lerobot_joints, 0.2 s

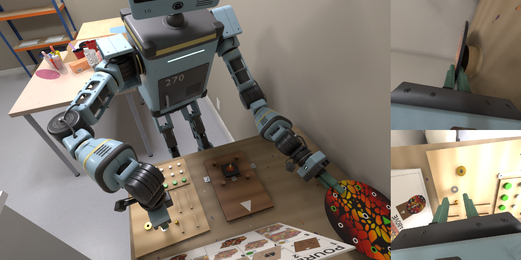R joints 101 48 -83 77 -96 87 -55, 574 -356 67, 0 1 -100, -99 10 0, 34. L joints 65 1 -24 54 -36 -23 -37, 800 153 73, 99 -1 -16, -16 0 -99, 7. Torso joints 448. Base. Camera 873 -361 685, -65 33 -69, 51 85 -8
{"right_j1.pos": 101.0, "right_j2.pos": 48.1, "right_j3.pos": -83.2, "right_j4.pos": 77.4, "right_j5.pos": -96.2, "right_j6.pos": 87.1, "right_j7.pos": -55.3, "right_grip.pos": 31, "left_j1.pos": 65.2, "left_j2.pos": 0.8, "left_j3.pos": -23.7, "left_j4.pos": 53.6, "left_j5.pos": -35.5, "left_j6.pos": -22.5, "left_j7.pos": -36.7, "left_grip.pos": 6, "t1.pos": 448.4, "forward.pos": 0.0, "left.pos": 0.0, "turn_left.pos": 0.0}

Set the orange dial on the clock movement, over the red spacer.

{"right_j1.pos": 99.2, "right_j2.pos": 47.9, "right_j3.pos": -83.7, "right_j4.pos": 76.0, "right_j5.pos": -97.3, "right_j6.pos": 85.1, "right_j7.pos": -56.7, "right_grip.pos": 31, "left_j1.pos": 62.8, "left_j2.pos": -3.0, "left_j3.pos": -15.4, "left_j4.pos": 52.9, "left_j5.pos": -55.3, "left_j6.pos": -15.1, "left_j7.pos": -26.7, "left_grip.pos": 7, "t1.pos": 448.5, "forward.pos": -0.1, "left.pos": 0.0, "turn_left.pos": 0.0}
